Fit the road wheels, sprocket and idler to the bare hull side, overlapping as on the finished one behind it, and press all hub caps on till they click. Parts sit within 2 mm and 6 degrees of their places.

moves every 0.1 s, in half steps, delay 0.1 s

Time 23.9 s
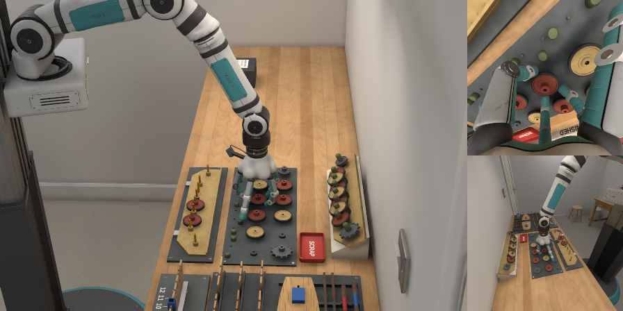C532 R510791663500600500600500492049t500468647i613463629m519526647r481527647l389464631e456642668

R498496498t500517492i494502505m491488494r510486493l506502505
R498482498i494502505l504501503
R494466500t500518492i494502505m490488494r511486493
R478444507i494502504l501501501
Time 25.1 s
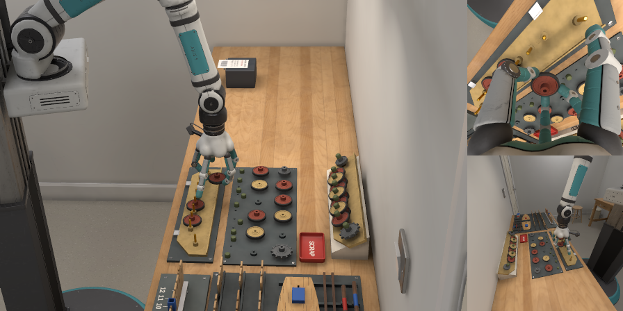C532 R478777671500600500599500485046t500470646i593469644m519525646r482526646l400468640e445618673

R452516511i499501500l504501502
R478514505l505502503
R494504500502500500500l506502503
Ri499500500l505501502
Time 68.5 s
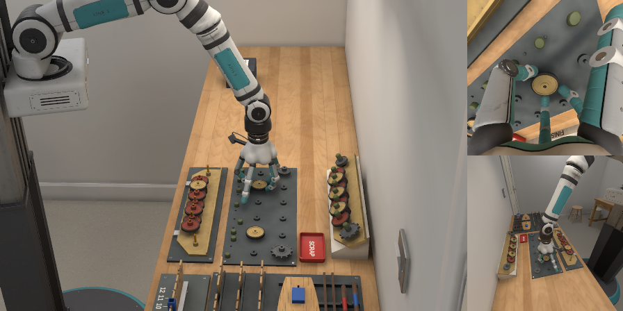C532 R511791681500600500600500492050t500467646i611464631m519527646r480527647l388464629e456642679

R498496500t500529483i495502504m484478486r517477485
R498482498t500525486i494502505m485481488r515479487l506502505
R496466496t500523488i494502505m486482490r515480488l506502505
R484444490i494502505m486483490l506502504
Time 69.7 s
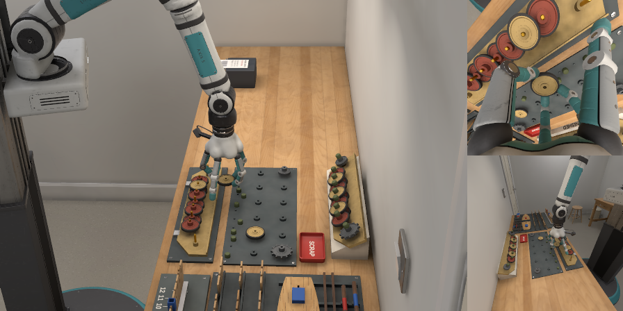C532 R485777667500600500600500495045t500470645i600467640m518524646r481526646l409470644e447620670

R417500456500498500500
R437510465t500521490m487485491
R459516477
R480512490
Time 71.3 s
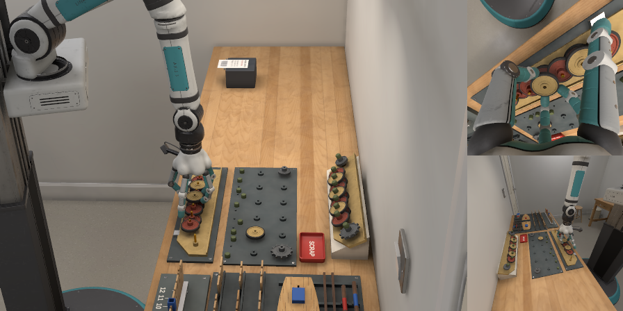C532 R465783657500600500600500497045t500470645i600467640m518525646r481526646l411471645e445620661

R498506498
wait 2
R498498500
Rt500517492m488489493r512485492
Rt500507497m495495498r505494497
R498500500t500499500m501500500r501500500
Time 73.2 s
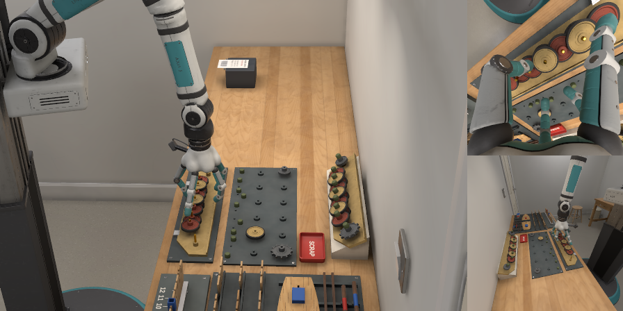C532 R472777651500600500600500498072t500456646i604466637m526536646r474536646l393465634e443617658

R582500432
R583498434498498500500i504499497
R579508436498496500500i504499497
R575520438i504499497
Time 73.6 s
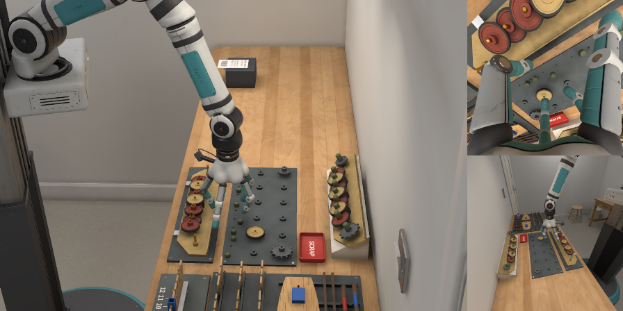C532 R493777635499600500600501501073t500456646i607465634m526536646r474536646l388464630e446625651

R559528453500498498500i504498496
R539530469
R518522486
hold
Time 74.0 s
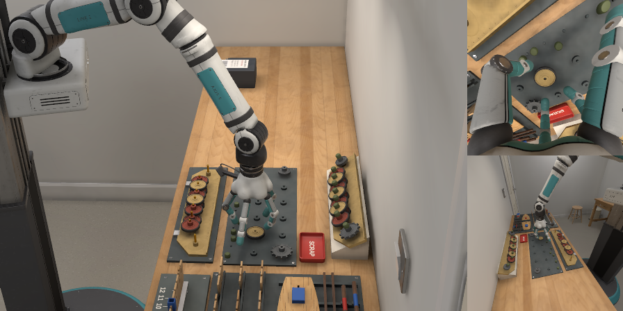C532 R506782625499600501600501502073t500456646i612464630m526536646r474536646l388464629e450638646

hold
hold
hold
hold
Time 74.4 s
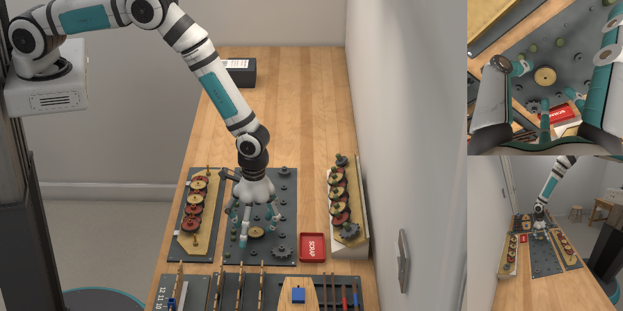C532 R507784624500600500600500502073t500456646i613463629m526536646r474536646l388464629e450639646

R498520502t500502500m499499500r501498500
R498538502t500505500m497496500r504495500
R498536500t500508500m495493500r506493500
R498518500t500510500m494491500r507491500
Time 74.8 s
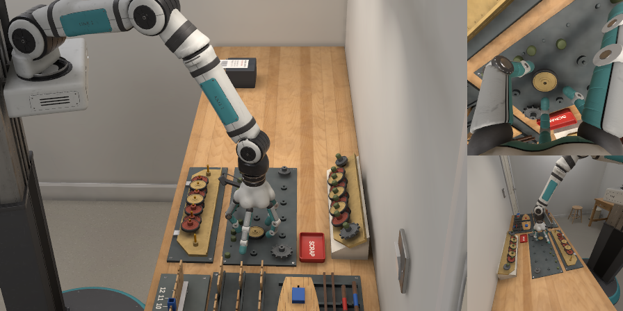C532 R507789625500600500600500502067t500459646i613463629m525534646r476534646l388464629e451643646

R498506500t500510500m494491500r506492500
Rt500507498i499501501m496495498r504494498l501500501
Rt500499500i500501500m500501500r500499500l499500500
Rt500505498i499500501m497497499r503495498l501500500
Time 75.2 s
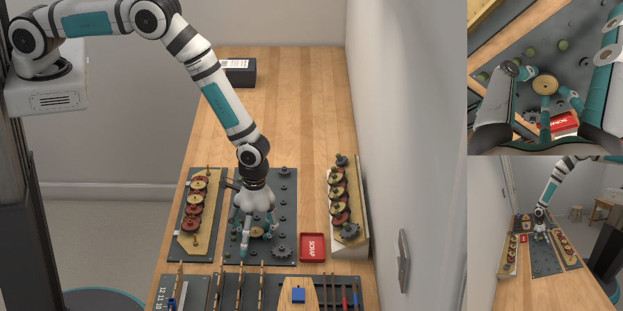C532 R507791624500600500600500502048t500468646i612464630m519526646r481526646l388464630e451645646

Rt500516494i496501503m492488496r509488495l503501503
R498496502t500528486i494502505m485480489r515479488l505502505
R498482502t500530483i494502505m484478486r517477485l506502505
R494466502t500527485i494502505m486480488r515479487l507502505
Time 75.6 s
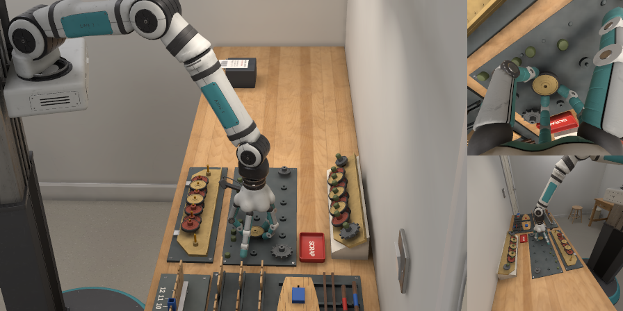C532 R507790625500600500600500502045t500470645i608465633m517525646r482525646l392465633e451645646

R478444507t500524487i494502505m488481489r514481488l506502505
R456434513t500522489i494502504m489482491r513482490l506502504
R429448524500502500500t500521489i494502504m489483491l506502504
R405472532500504500500t500520490i493502504m489484492r512483491l504501503
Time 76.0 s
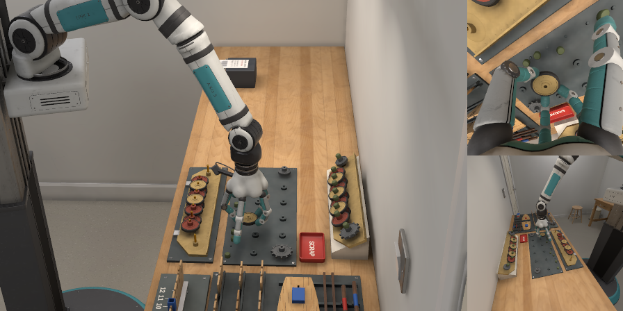C532 R502780626500600500600500502045t500470645i602467638m518525646r482525646l398467638e448634647

R395488536500504500500i493502504r512484491l504501503
R393496534500504502500i493502504m489485492l503501502
R395500534500504502500t500519491i494502503r511484492l499500499
R403500532i495502503
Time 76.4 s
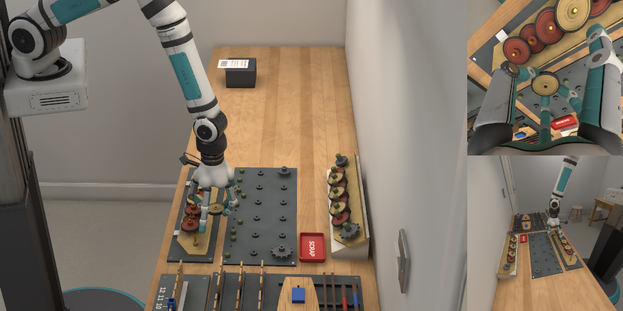C532 R478777634500600500600500499045t500470645i594470643m518525646r482525646l404469643e442621648

R425508524500502500500
R452516515
R478512507502502502500
Rt500518491m491485492r511485492
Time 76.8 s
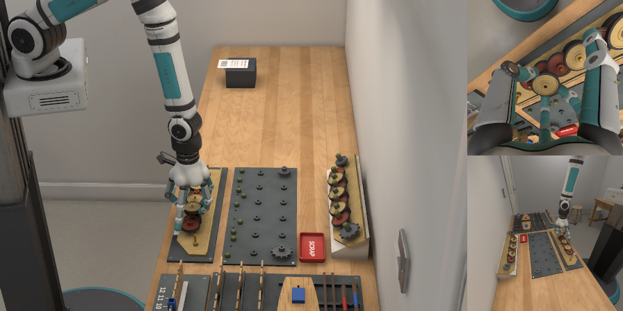C532 R464779639500600500600500498045t500470645i590471645m517525646r482525646l405469643e440618648

hold
R496498500
hold
R498500498
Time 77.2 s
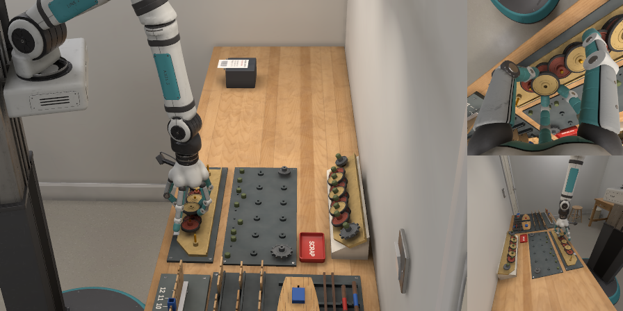C532 R464779639499600500600501497045t500470645i589471645m518525646r482525646l405469643e440618648

R498504498
R498508500
R498508500
R498508500
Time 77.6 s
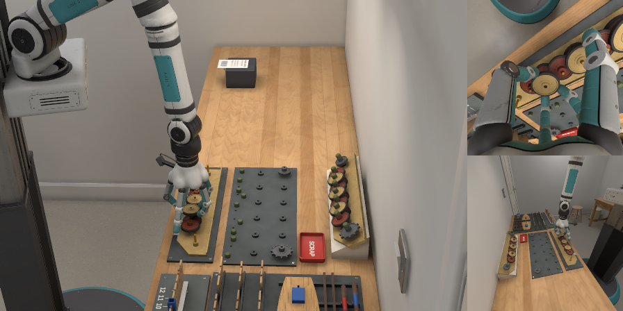C532 R464781638499600501600501497045t500470645i589471645m518525646r482525646l405469643e441619648

R498510500
R498510500
R498510500m489485492
R498506500
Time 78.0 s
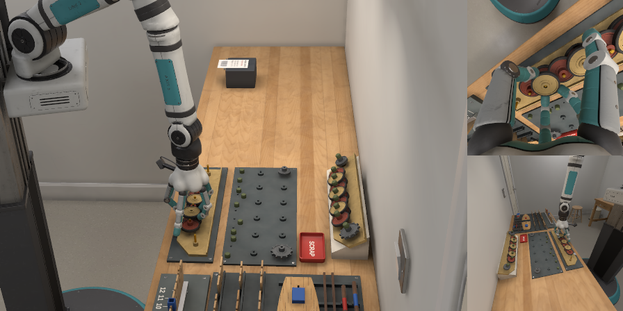C532 R464783638499600501600501497045t500470645i589471645m518525646r482525646l405469643e442621647

R498502500
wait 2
R498500500t500513494m493489495r508489495l497499498
Rt500504499m498497499r502497499l499500499
R498500500t500499500m500501500r500501500l499500500
hold
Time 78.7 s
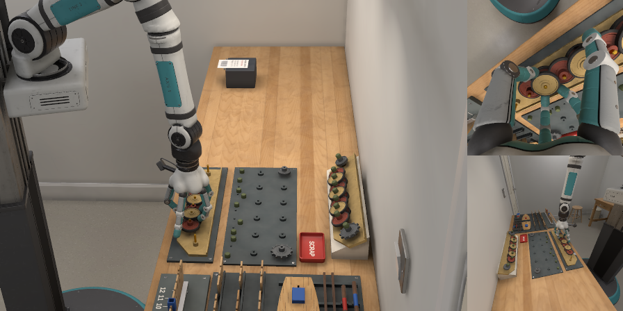C532 R464784638500600500600501497045t500470645i589471645m518525646r482525646l405470643e442622647

Rm500501500r500501500l498499499
R498496500t500499500
R498484500t500496500i504499498m502503500r498503500l497499498
R500470498t500491500i511496493m505506500r495507500l492497495
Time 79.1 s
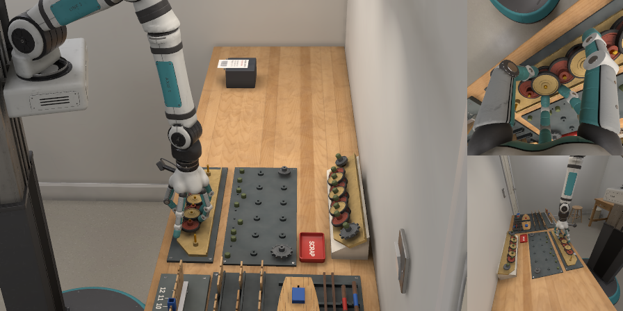C532 R464784638499600500600501497049t500468646i589471645m519527646r481527646l405469643e442622647

R514462492500510498500t500489501i516495490m508509500r492510500l488496491
R530466483500524500500t500490500i515495489m507508500l491497493
R557478467500542500500t500494500i512496491l490496491
R579492452500556500500t500497500i509497493l492497493
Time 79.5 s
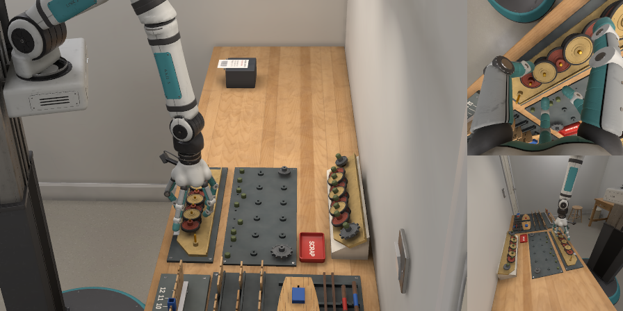C532 R467777636500600500599500489071t500457646i603467637m525535646r474536647l396466637e440618648

R591500446500566500500
R595500444500568500500i503499497l496499497
R597498442498570500500
R597498442498570500500
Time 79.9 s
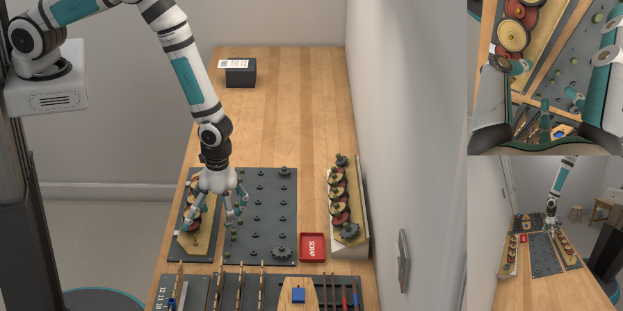C532 R486777625500600501584501445076t500454646i612464630m527537646r473538647l388463630e443624645

R597498444500570498500i504499496
R595500444500570498500i504499496
R593510446500568498500
R585520450498562498500i504498496
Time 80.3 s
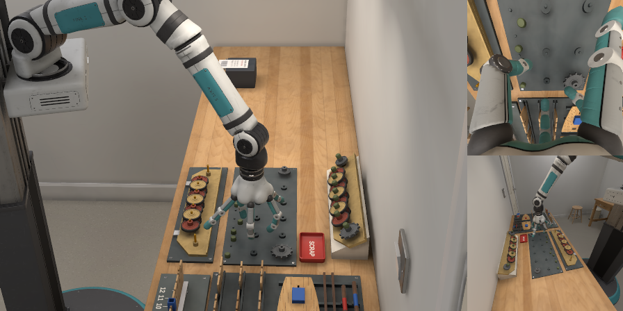C532 R505777614499600501550501414076t500454646i610465632m527537646r473538647l387463629e447638641

R565528463498548498500i504498496
R541530477498530498500
R518518490500514498500i502500498
R504504498i501500499
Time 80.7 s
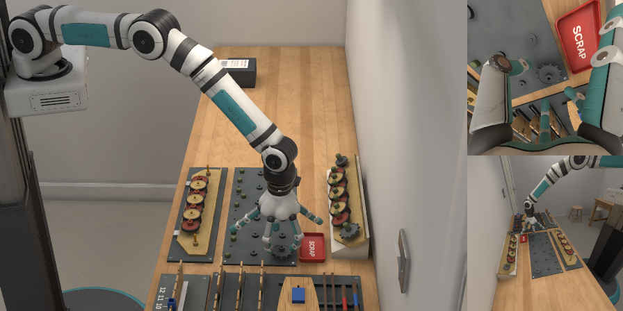C532 R522783604499600500510500400076t500454646i612463630m527537646r473538647l387463629e451657639

hold
Ri502499498
hold
hold
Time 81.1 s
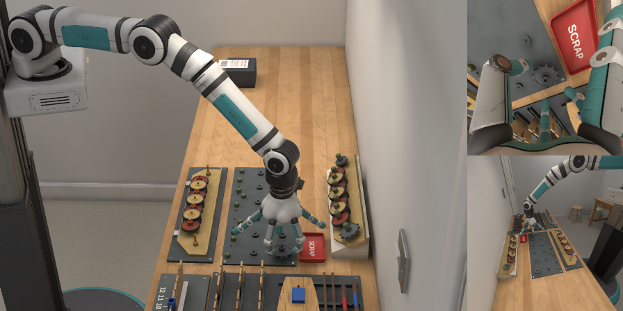C532 R523784604500600501508501400076t500454646i612464630m527537646r473538647l387463629e451658638

Ri500500499
R498496502
hold
Ri503499497
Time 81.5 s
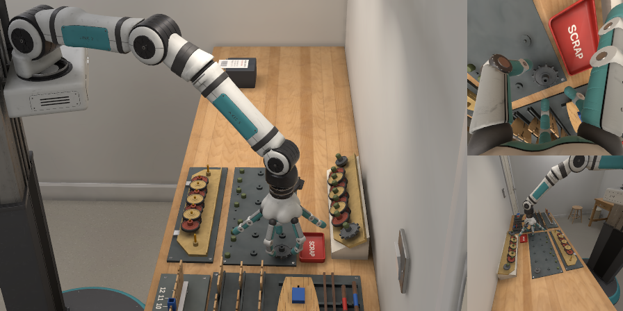C532 R523784604500600500508500400076t500454646i611464631m527537646r473538647l387463629e451658638

Ri504499496
Ri504499496
R498508500500494500500t500503500i503499497m498498500r502497500
R498530500500482500500t500507500m496495500r504494500
R496538500500480500500t500510500i503499497m494492500r506492500
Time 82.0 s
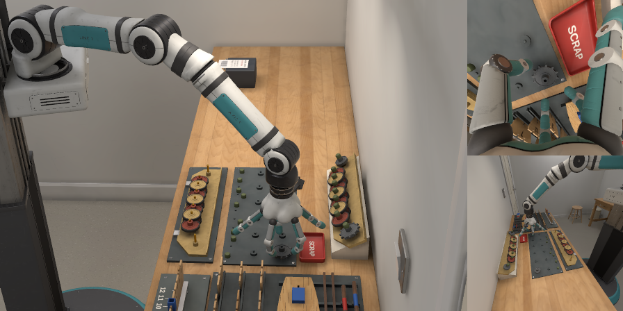C532 R523784604500600500510500400076t500454646i610464632m527537646r473537647l387463629e451659638

R498526502t500511500m493491500r507491500
R498510500t500511500m493491500r507491500
R498502502t500503499m499498499r502498499
Rt500513495i500500499m493490496r507490496l502501502
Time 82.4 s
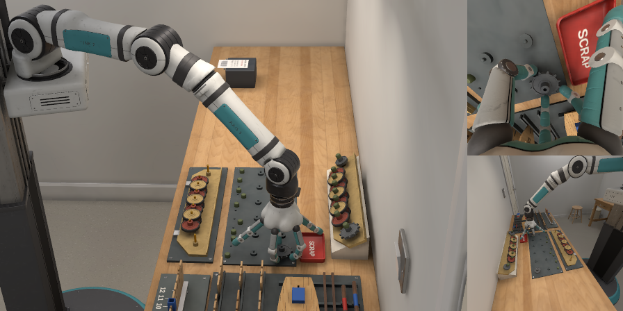C532 R523791604500600501519501402052t500467646i610464632m520528646r480528647l387463629e451665638

R498498502t500524488i498501502m488482491r513482490l505501504
Rt500530482i495501504m483476486r517476485l507502506
Ri495502504m487479487l506502505
Rt500529482i494502504m488478487r512478487l506502505
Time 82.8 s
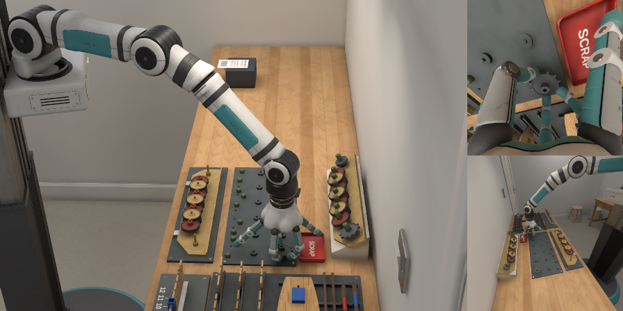C532 R523791604500600501518501402040t500472645i607465634m515524644r486524645l392465633e451665638

Ri494502504l506502505
R498488500i494502504r512477487l506502504
R498474500i493502504l505502504
R486454502500494500500i493502504l503501502
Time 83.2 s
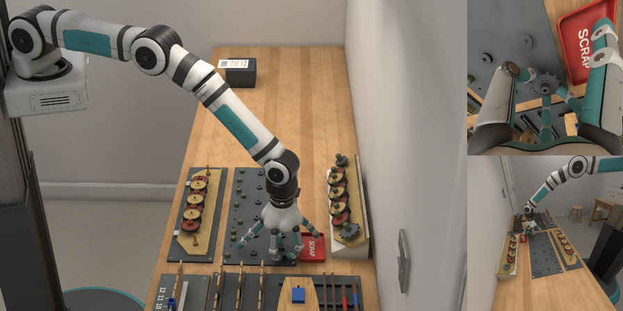C532 R523790604500600501518501402040t500472644i600468639m515524644r486524644l398467639e451664638

R468436507500488500500l504501502
R442438511500478500500i495502503l501500500
R412460516500466500500
R394482518500458500500
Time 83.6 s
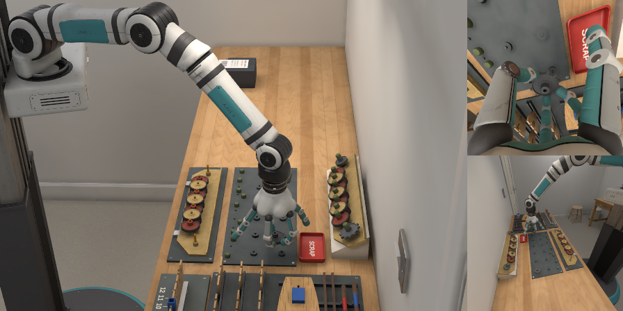C532 R517779605500600500528500404040t500472644i593470643m515524644r486524645l406469643e449648638

R388492521500456500500
R386498521500456502500
R386498519500456502500
R390498519500456502500
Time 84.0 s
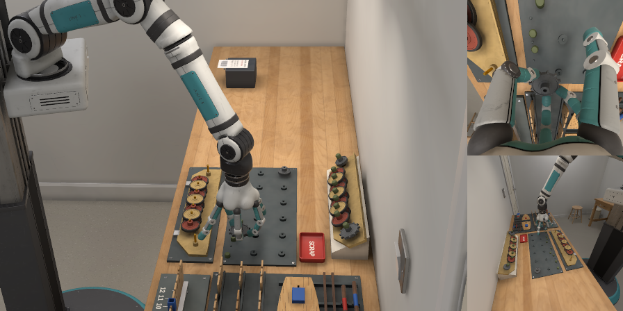C532 R494777609500600500557500418040t500472644i591471645m515524644r486524645l406469644e442631637

R394498518500458500500
R412504516500466500500
R436512511500476502500
R464514507500486502500
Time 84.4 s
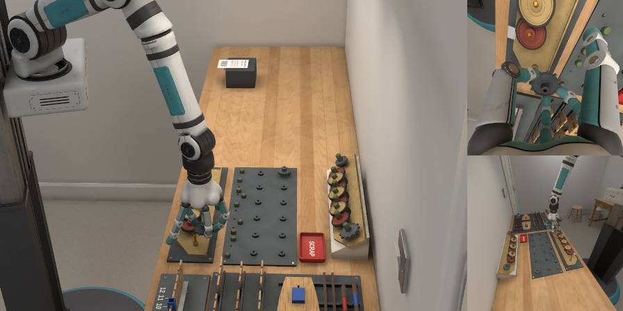C532 R472777612501600500579499438040t500472644i591471645m515524644r486524645l406469644e436622635

Ri499500500r511476487
hold
R498498502
hold
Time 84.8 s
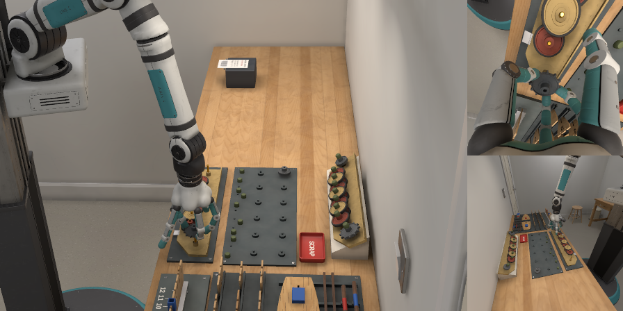C532 R467779613500600500582500443040t500472644i590471645m514524644r486524645l406469644e436622634

R498500500
R498502498
R498506500t500528483i499500500m490477487
R498508500
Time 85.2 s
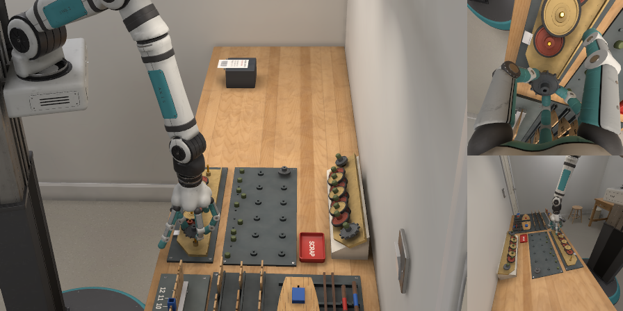C532 R467780613500600500582500443040t500472644i590471645m514524644r485524645l406469644e436623634

R498510502
R498510502
R496510502
R496510500
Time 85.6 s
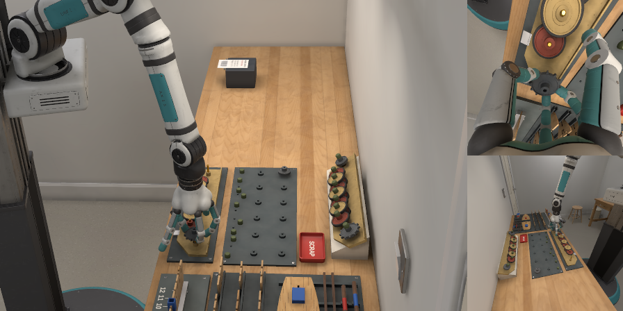C532 R468782613500600500582500443040t500472644i589471645m515524644r486524645l406469644e437625633

R496510500
R496510502
R498510502
R498510502
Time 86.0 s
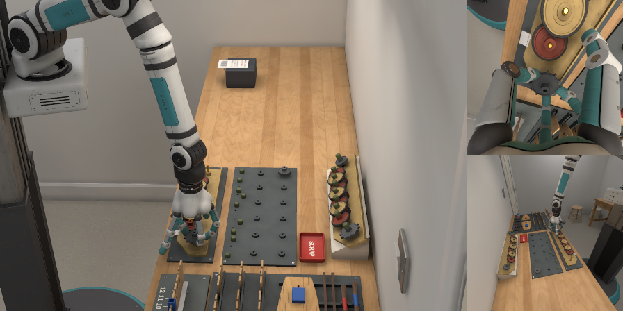C532 R467785613500600500582500443040t500472644i589471645m515524644r486524645l406469644e437627633

R496510502
R496506500
R496502500
hold
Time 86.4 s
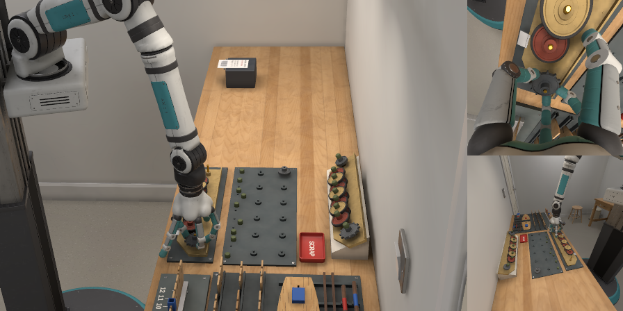C532 R467787613500600500582500443040t500472644i589471645m515524644r486524645l406469644e438628632

hold
R498500502t500515493m494488495r505487494l497499498
Rt500499500m500499500r500499500l499500500
Rm501500500r500501500
Rm501500500
